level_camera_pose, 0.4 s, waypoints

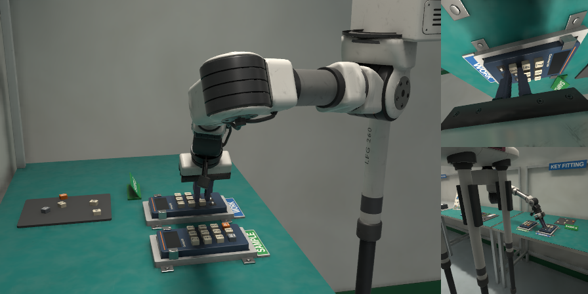R -44 457 1209, -9 89 45, -98 0 -21, 14. Base. Camera 508, 0 27 96, 100 0 0
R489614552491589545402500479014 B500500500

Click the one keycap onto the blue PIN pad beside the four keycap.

R489613552491589545402500479000
